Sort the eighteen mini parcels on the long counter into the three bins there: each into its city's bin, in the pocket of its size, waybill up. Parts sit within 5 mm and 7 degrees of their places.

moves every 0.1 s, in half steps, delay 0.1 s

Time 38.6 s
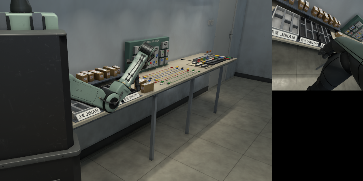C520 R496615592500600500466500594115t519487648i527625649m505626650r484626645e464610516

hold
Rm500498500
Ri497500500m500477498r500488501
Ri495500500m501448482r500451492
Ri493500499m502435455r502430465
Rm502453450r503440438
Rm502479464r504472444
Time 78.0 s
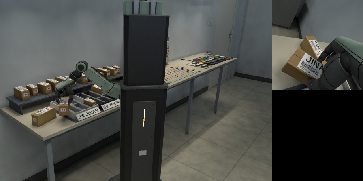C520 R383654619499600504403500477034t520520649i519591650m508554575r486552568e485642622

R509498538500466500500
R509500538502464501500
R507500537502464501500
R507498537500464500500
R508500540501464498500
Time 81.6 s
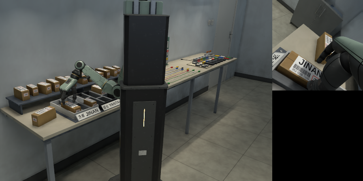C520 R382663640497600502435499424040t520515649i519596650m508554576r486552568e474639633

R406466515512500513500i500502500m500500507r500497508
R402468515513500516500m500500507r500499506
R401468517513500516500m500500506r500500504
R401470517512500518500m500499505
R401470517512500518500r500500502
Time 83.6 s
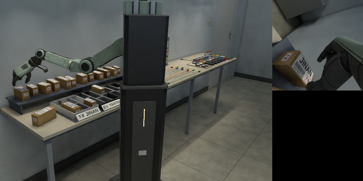C520 R296638657457582537435501424043t520513649i519599650m508552589r487548580e420599641

R497532503
R497544501
R497546501501500503500
R500542500
R502528501
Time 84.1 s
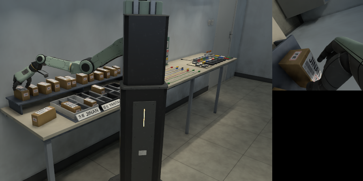C520 R295648657456582538435500424043t520513649i519599650m508552589r487548580e420600641

R502512501
hold
R500500500
hold
Rt500502500i500499500
Rt500505500i500496500
Rt500505500
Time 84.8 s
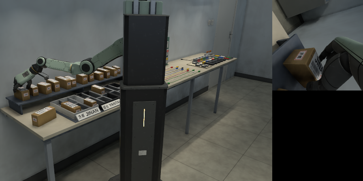C520 R296651657456581538435500424042t520514649i519599650m508552589r487548580e421600641

Rt500505500i500496500
Rt499504500i500495500
Rt499499500i500494500
Rt500498500i500498500
Rt501504499i501496499r500500499
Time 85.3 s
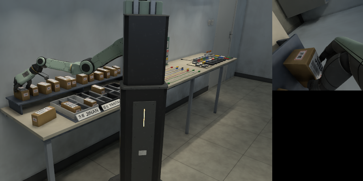C520 R296651657456582538435500424035t519518649i519592650m508552589r487548580e421600641

Rt501510499i501494499m500500497r500500497
Rt500511499i501490498m500500496r500500496
R501496498
R501484498t500510499i501489499m500500496r500500497
R506474496m500500496r500500497
R525472484m500500496r500500497
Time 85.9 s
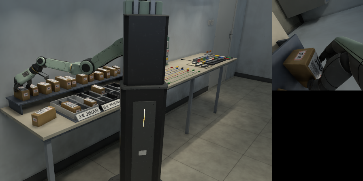C520 R296648657456581538435500424033t520519649i519591650m508552584r487548575e421601641

R546480469498500499500m500500496r500501497
R561488459m500500496r500501497
R569494456
R576500452499500497500m500501497r500501497
R586502454
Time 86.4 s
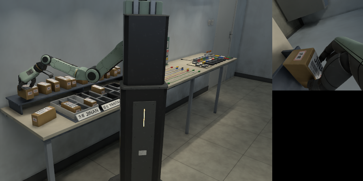C520 R308645648456582537435499424033t520519649i519591650m508552578r487549571e432614636

R594502462499500497500
R600502474499500497500m500501499r500501498
R601504494499500497500
R601504516
R595504537498500495500
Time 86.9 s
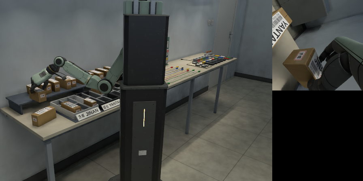C520 R334645640456583536435499424034t520519649i519591650m508554576r486551567e452630630

R586504555
R578504569
R573504578499500497500
R568502580
R567504582499500497500
